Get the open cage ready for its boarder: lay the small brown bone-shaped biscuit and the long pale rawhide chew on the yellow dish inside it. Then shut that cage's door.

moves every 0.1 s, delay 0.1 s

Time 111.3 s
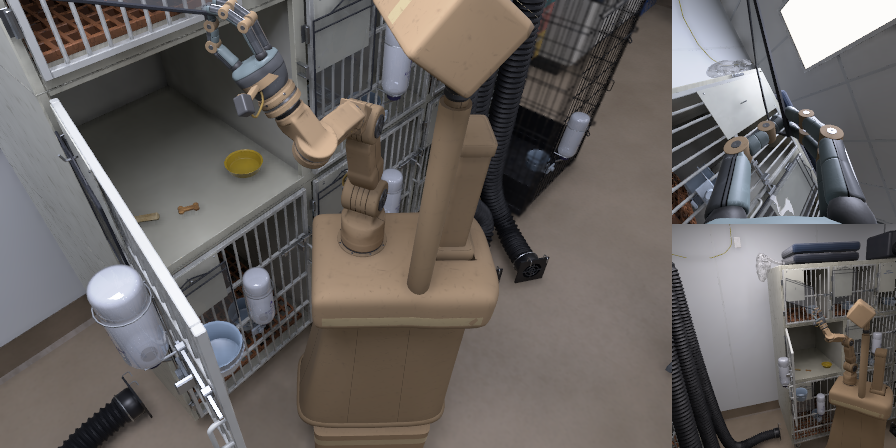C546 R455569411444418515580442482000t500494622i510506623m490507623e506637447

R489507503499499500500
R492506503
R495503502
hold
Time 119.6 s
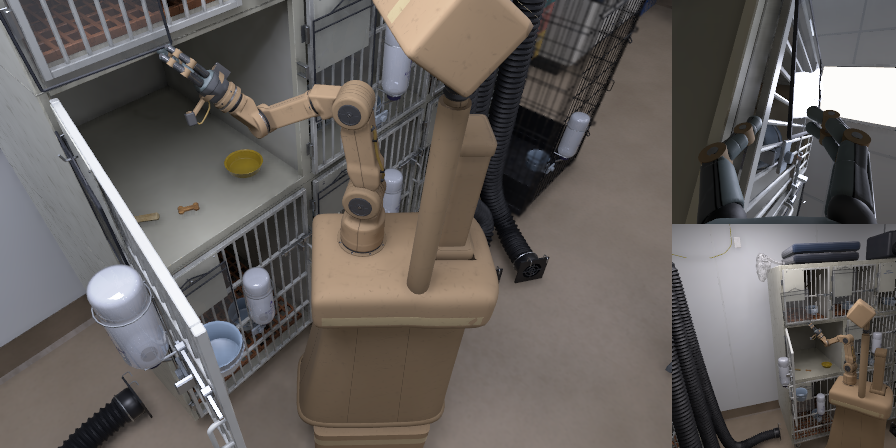C546 R418617470430429492547464419045t500470622i510529623m490529623e504636462

R511513502
R507508501
hold
R499501502
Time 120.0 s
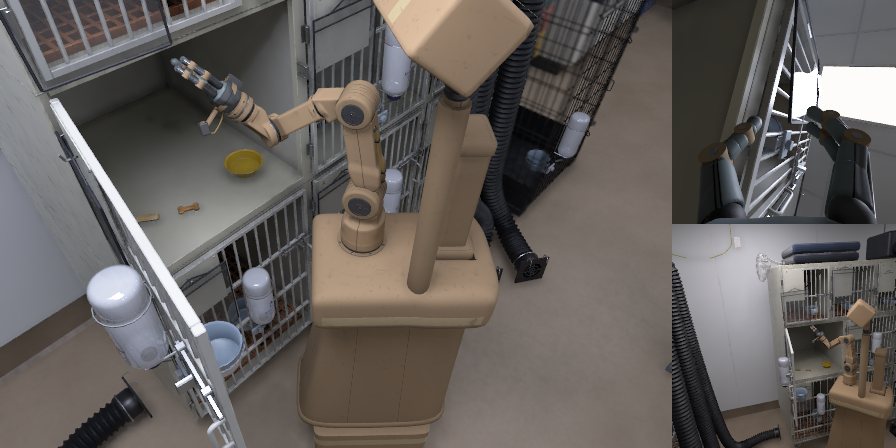C546 R422621470430429492547464419045t500470622i510529623m490529623e506636461

hold
hold
R499502501
R499508501e500507500
R499515501e500516500
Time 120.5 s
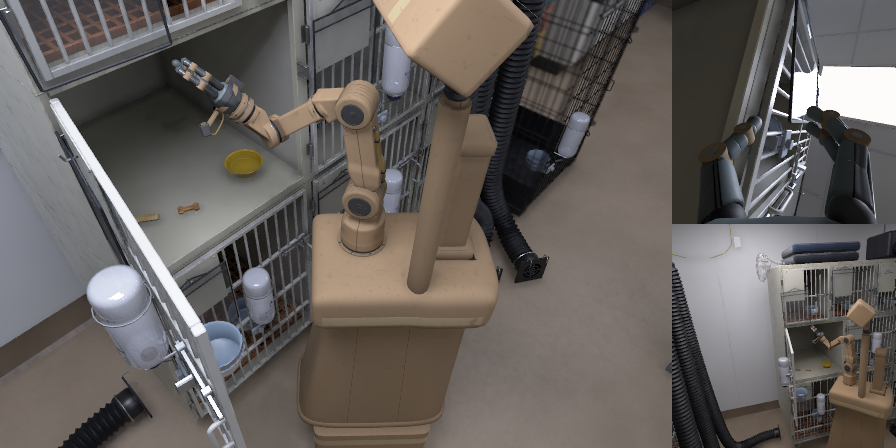C546 R422623470430429492547464419045t500470622i510529623m490529623e505637461

R499522502e499521500
R499526502e497521501
R498524502e498520500
R499521501e500520500
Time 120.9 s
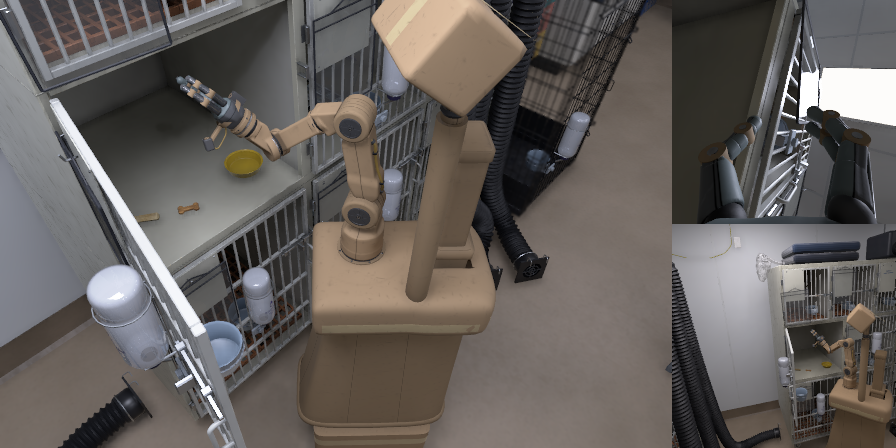C546 R422633471430429492547464419045t500470622i510529623m490529623e505646462

R499520501e500520500
R499519501e500520500
R499519501e501520500
R499518501e501520499
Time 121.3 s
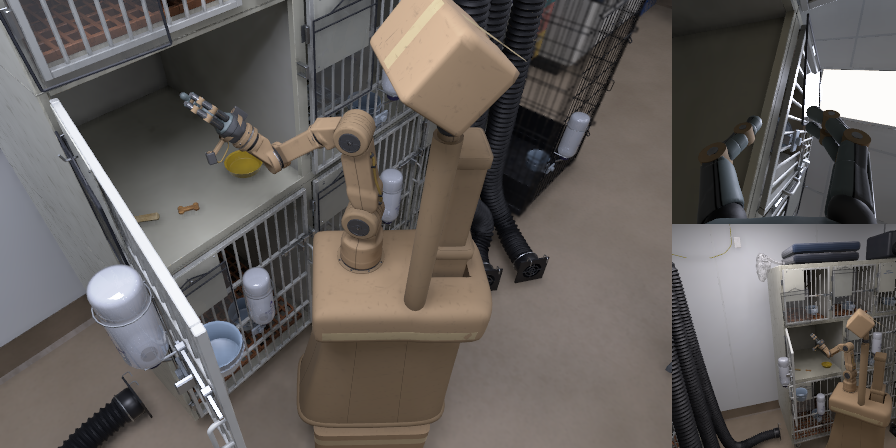C546 R422642470431429492547464419045t500470622i510529623m490529623e505655462

R499515502e503520499
Re503513499
hold
hold
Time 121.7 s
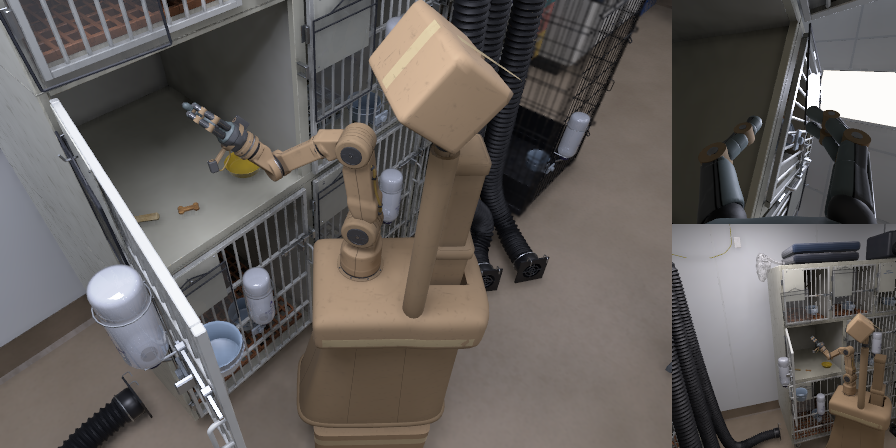C546 R422645471431428492547464419045t500470622i510529623m490529623e506660461

hold
hold
R491503509496501498500
R483505519492501495500
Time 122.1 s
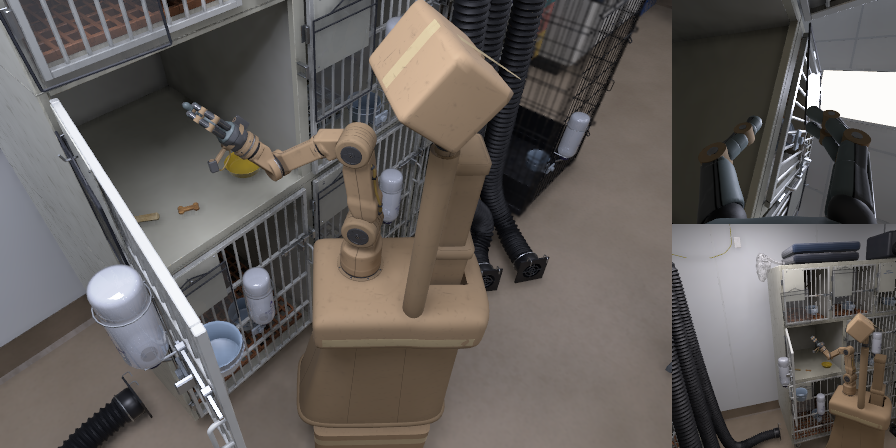C546 R421646472430429494546461420045t500470622i510529623m490529623e505660462

R475508528488501492500
R471512535484502490500t500499500i500501500m500501500
R470515538482502489500
R470517538481502489500
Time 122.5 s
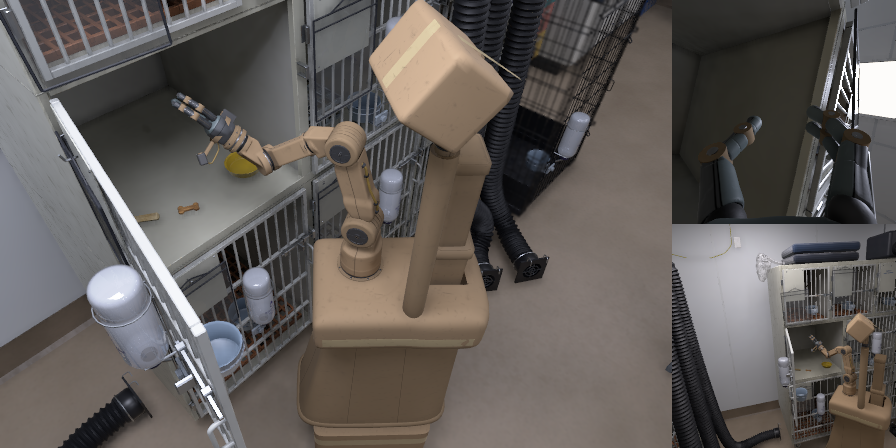C546 R407651488420441512536436432046t500469622i510530623m490530623e499662464

R472519538480502489500
R474522538480503489500t500499500i500501500m500501500
R475525538480503489500
R477527537479503490500
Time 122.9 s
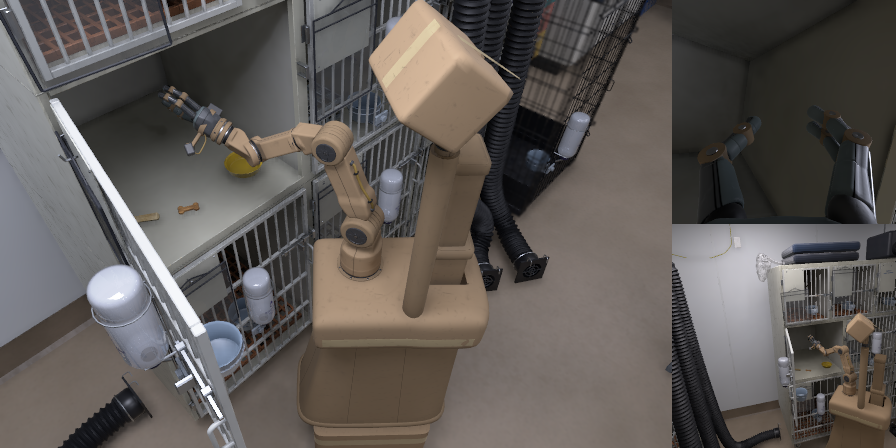C546 R396662505413461529523415453048t500468622i510530623m490530623e492664468

R479529536478503490500
R481531535478504490500
R484534534478504490500
R486536533477504490500t500499500i500501500m500501500
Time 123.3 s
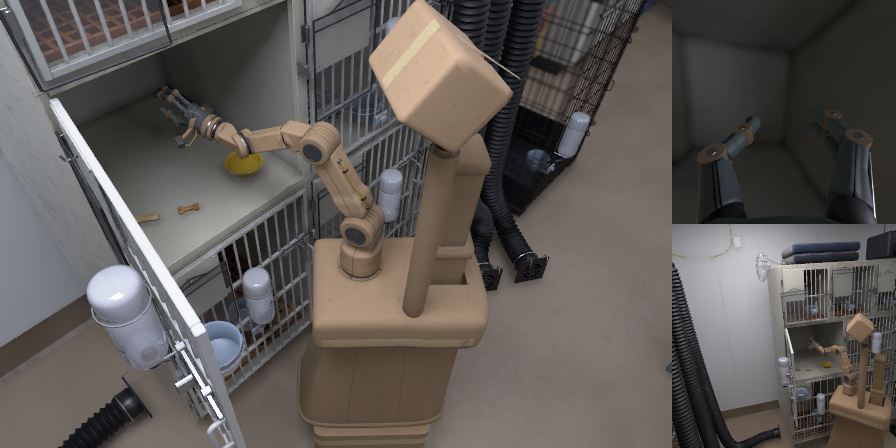C546 R389674518411482541510403479048t500468622i510530623m490531623e485668472

R489538531476505490500
R491538529477505490500
R494532522481505492500
R497523515486504494500
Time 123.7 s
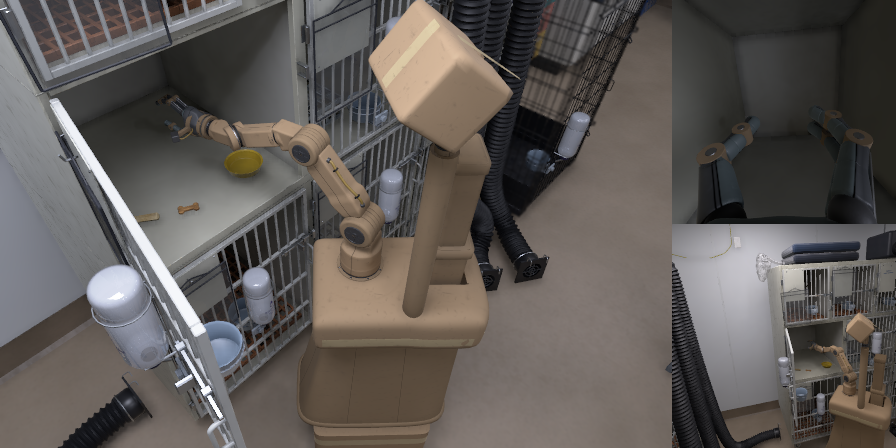C546 R385690530413509549496401511049t500468622i510531623m490531623e480673477

R499512508
hold
R500501501499500500500
R500500500
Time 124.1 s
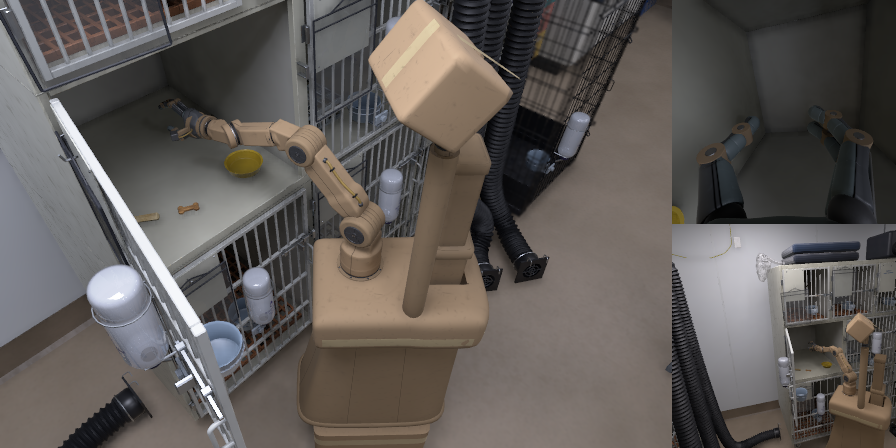C546 R385693532414514550494402518049t500468622i510531623m490531623e479674478

hold
hold
R499503501499500499500
R498508502495501498500
R498516503490501496500
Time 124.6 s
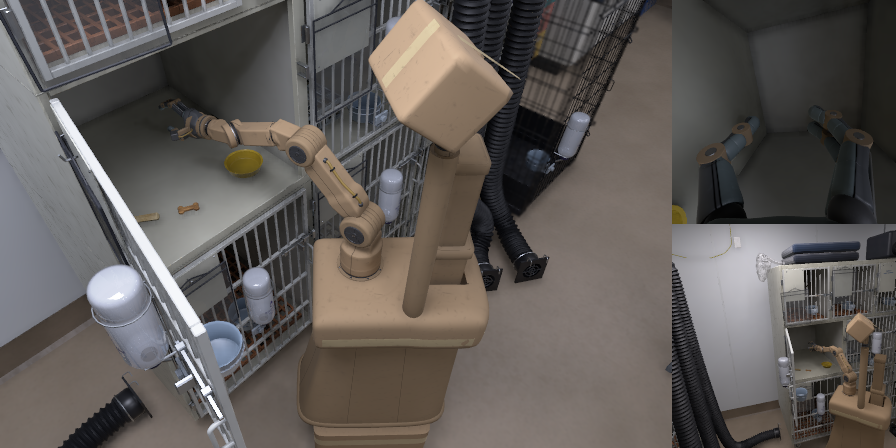C546 R385695532415517550493403521049t500468622i510531623m490531623e478675478

R497524502485502494500
R498531501480503491500
R499536498476503489500
R502539494473504488500
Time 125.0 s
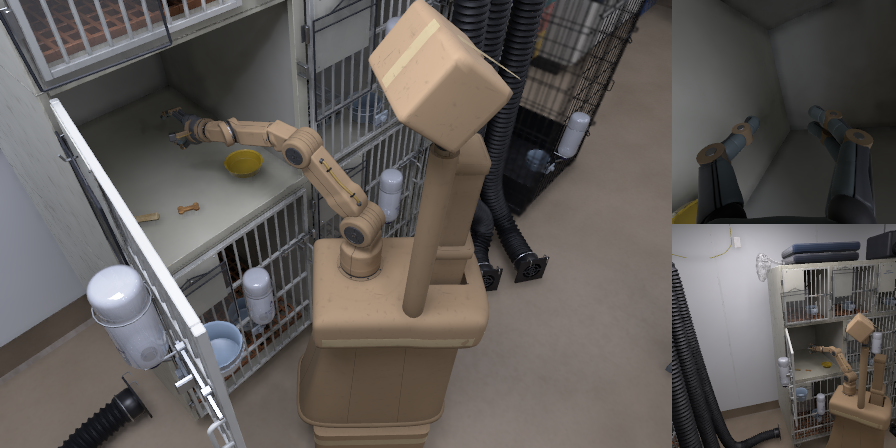C546 R384708532420541544483414548049t500468622i510531623m490531623e475678481

R504540489471504488500
R507538484470504487500
R510535479470505486500
R513530476471505487500
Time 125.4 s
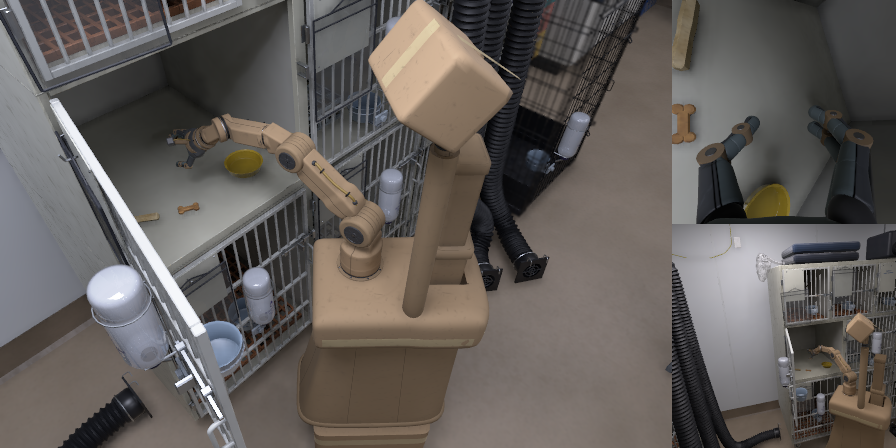C546 R386723526431567527475443578049t500467622i510531623m490531623e471685484

R513524475473504488500
R513518476477504489500
R511513479481503490500
R509509483485502493500
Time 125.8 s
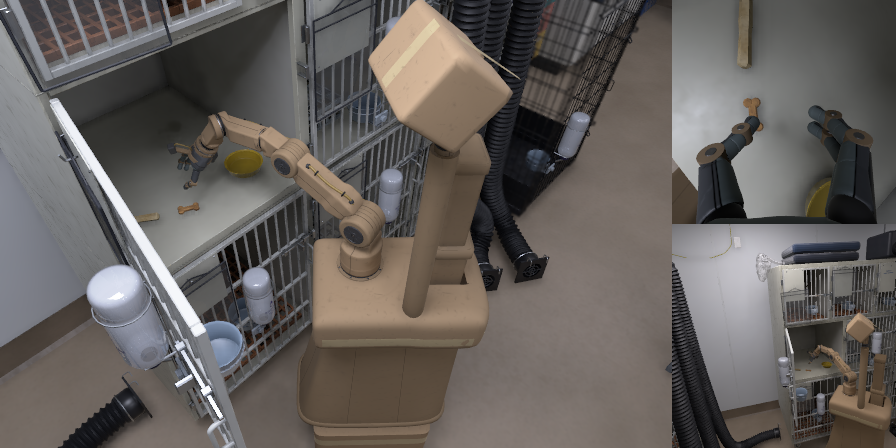C546 R392733515445584503474480594049t500467622i510531623m490531623e468691486

R506505489490501495500
R503502495
hold
hold
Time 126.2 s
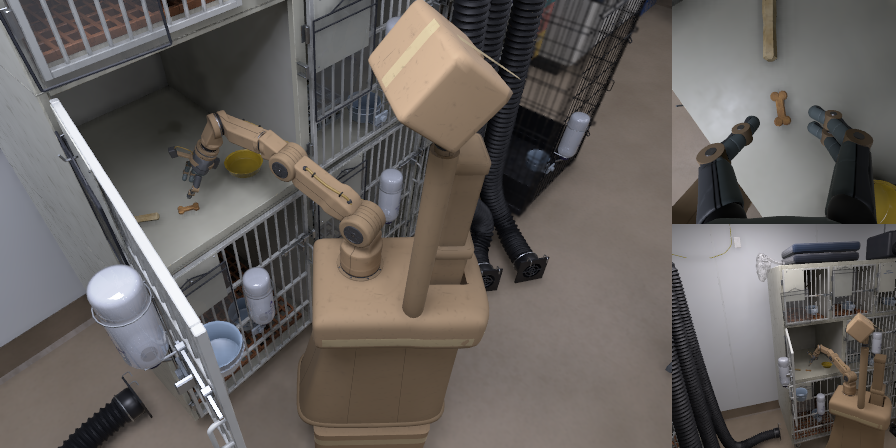C546 R394735511450587494475493596049t500467622i510531623m490531623e467693487

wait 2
R500500500
R501500500
R501500500
hold
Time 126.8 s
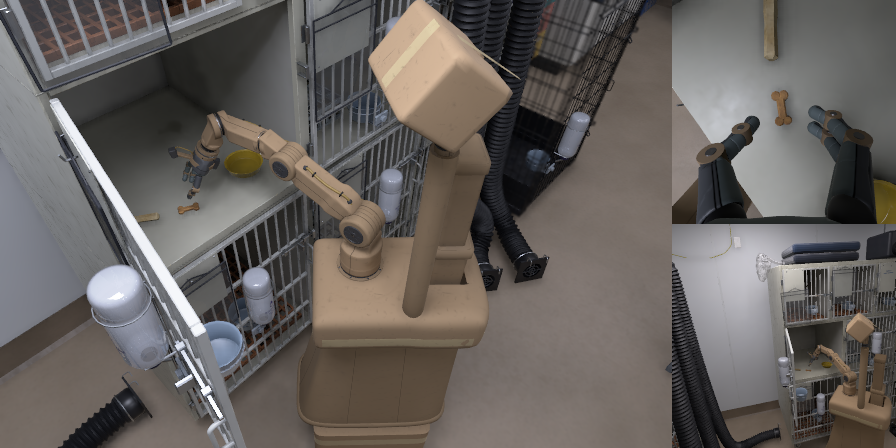C546 R395735511450587494475493596049t500467622i510531623m490531623e468692487

hold
R498506500499501500500
R495513499499502500500
R492521498499503500500
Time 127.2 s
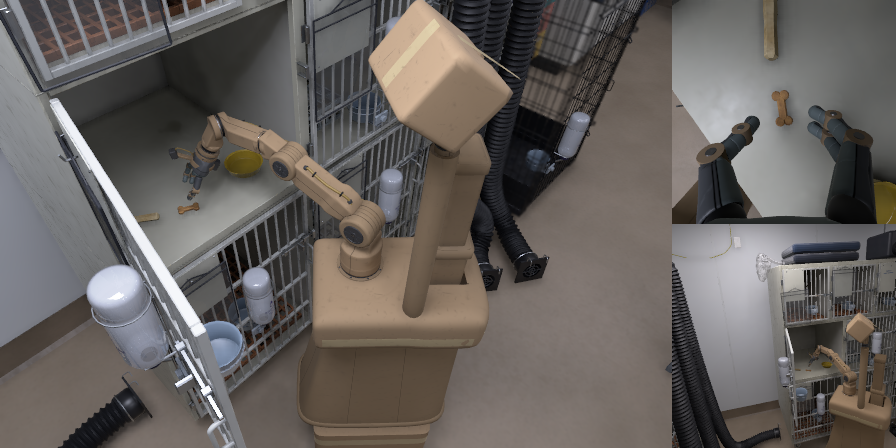C546 R394738510450587494476493597049t500467622i510531623m490531623e467693487

R491526498498503500500
R492524499
R495519500500501500500
R497516500
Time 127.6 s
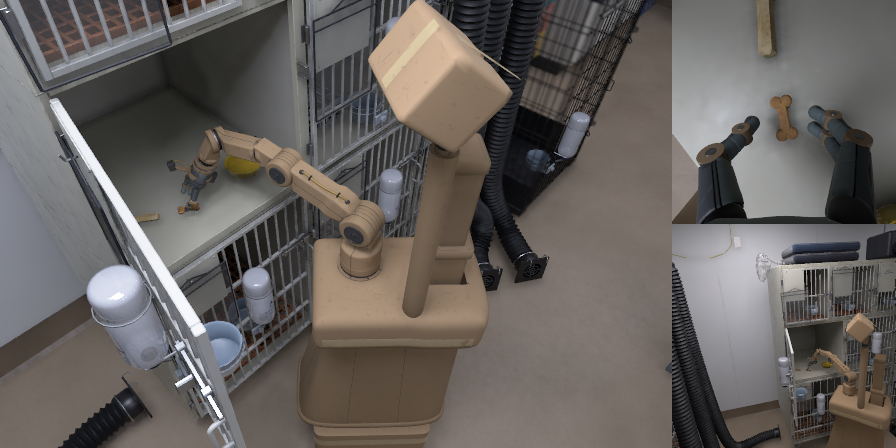C546 R390748510450587494479495598049t500467622i510531623m490531623e465698487

R498515500t500503500i500497500m500497500
R499511500t500505500i500495500m500495500
R499507500t500505500
R499504501t500505500i500495500m500495500
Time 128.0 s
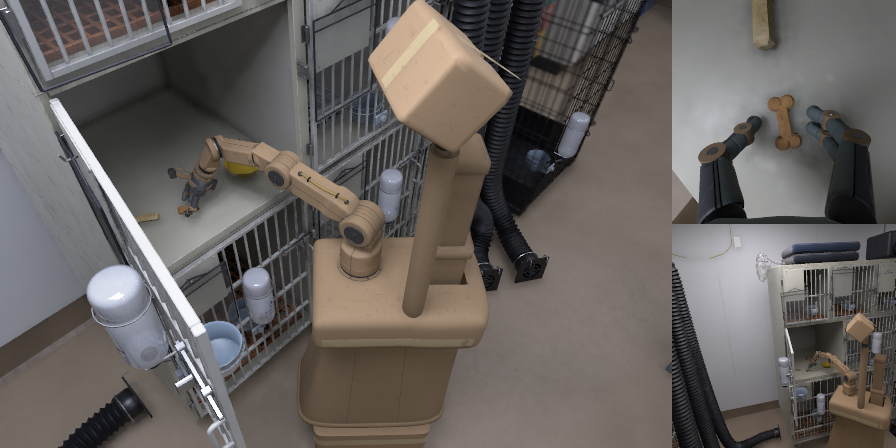C546 R390753509450587494479495598042t500471622i510527623m490528623e464699487

R500502501500499500500t500505500i500496500m500495500
R500502500t500505500i500496500
R500502500500499500500t500505500i500496500m500495500
R500502500500498500500t500505500i500496500
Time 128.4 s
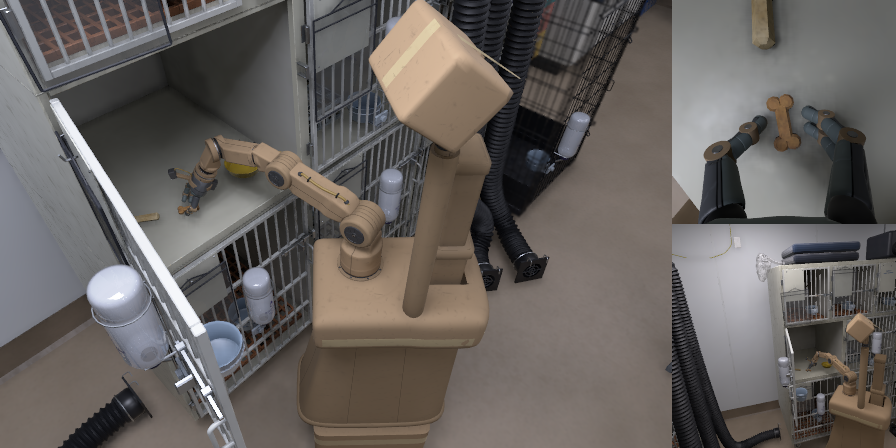C546 R390753510450586494477494597033t500478622i510522623m490527623e464699487

R500502500500498499500t500505500i500496500
R499502499500499499500t500505500i500496500m500495500
R499502499500499500500t500505500i500496500
R499502499500499500500t500505500i500496500m500495500
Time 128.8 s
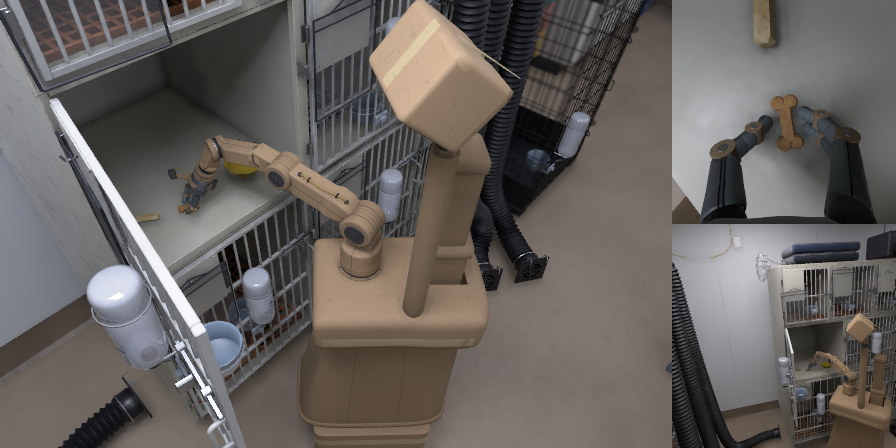C546 R390753510450586494476493597025t500483622i510518623m490526623e464700487

R500501500t500503500i500496500m500495500
R500498500t500499500i500501500m500498500
R500494500t500505498i500496499m500496499
R500486500t500511496i500493498m500493499
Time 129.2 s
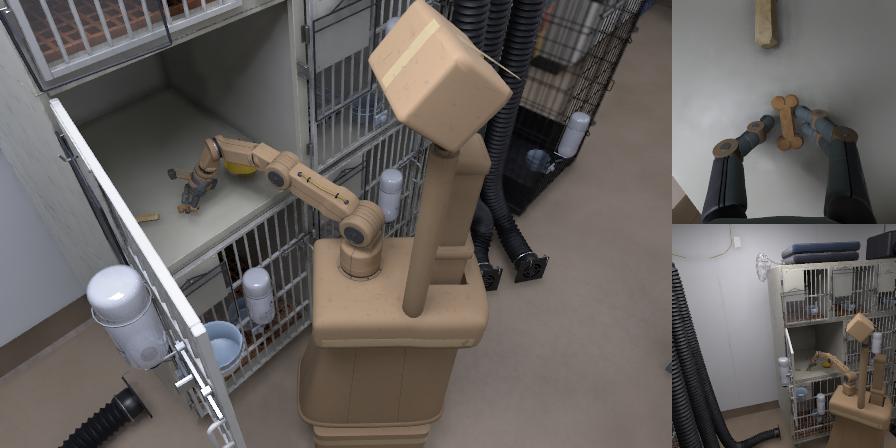C546 R390751510451587494475493597023t500484622i510518623m490524623e464700487

R500479500t500509497i500495499m500495499
R502476499t500509497i500493498m500494499
R503476498i500492497m500493498
R503482499t500510497i500491497m500492498
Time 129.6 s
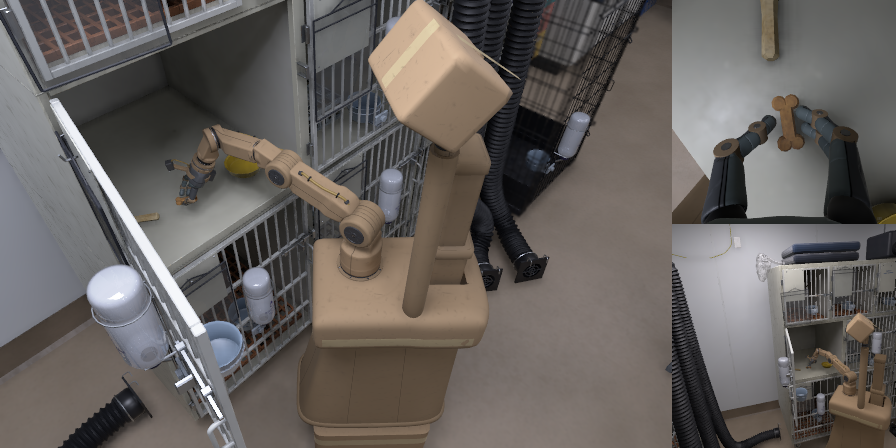C546 R391741509450587494475493597022t500485622i510518623m490524623e465697486

R502489499
R501494499
R501497500
hold
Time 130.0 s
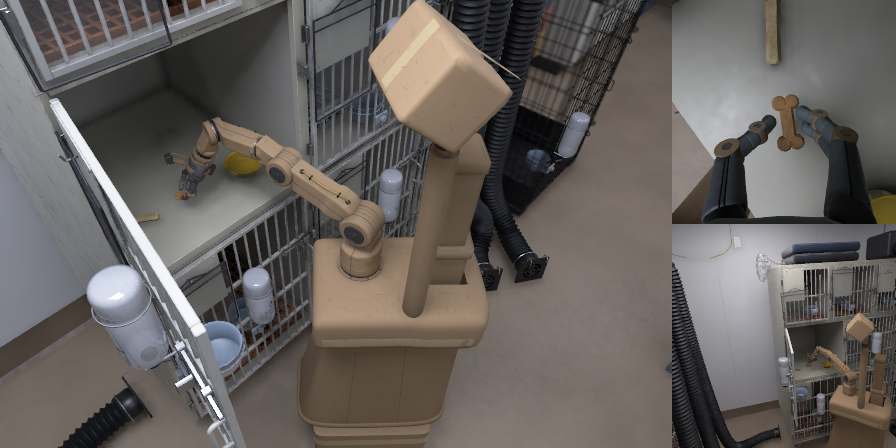C546 R391738509450587494475493597022t500485622i510518623m490524623e465696486

hold
hold
R505500508500503500500
R510500516500507500500
R517501526500512500500
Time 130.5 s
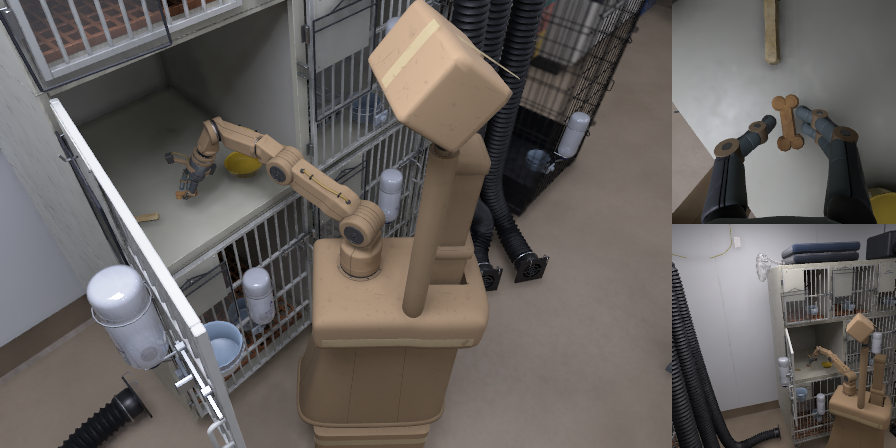C546 R393738511450587495479493597022t500485622i510518623m490524623e467693487

R522502534500516500500
R524502538500517500500t500510496i500490497m500492498
R524502538501517500500t500512495i500489496m500491497
R523502537501518500500t500513494i500488496m500490497
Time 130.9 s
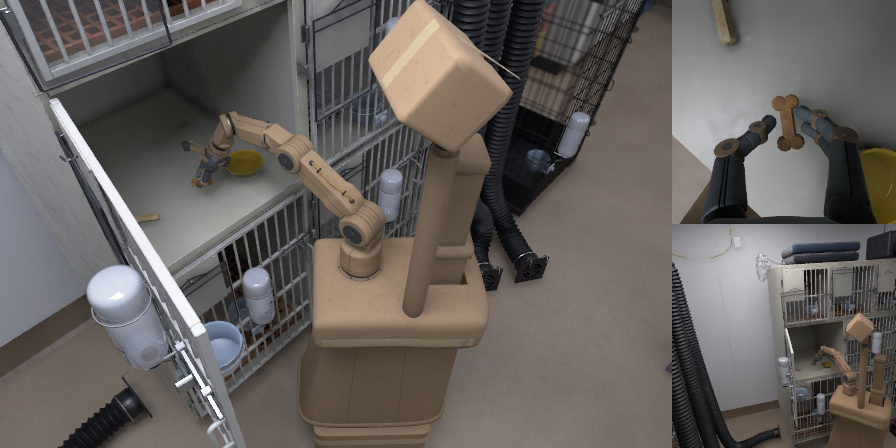C546 R402739526450586506502493600022t500485622i510518623m490524623e473687490

R523502537500518499500m500489497
R524502538500518499500i500487496
R524502538500518500500
R523501537501518500500
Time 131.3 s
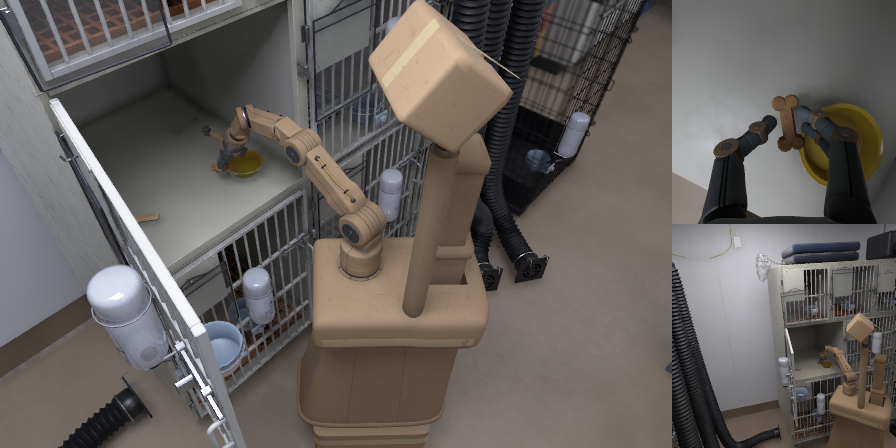C546 R413740543454587519528494596022t500485622i510518623m490524623e477687495

R522502536501517499500
R517502528500513499500
R512501519500509500500
R506500510501505500500t500511496i500489496m500491498
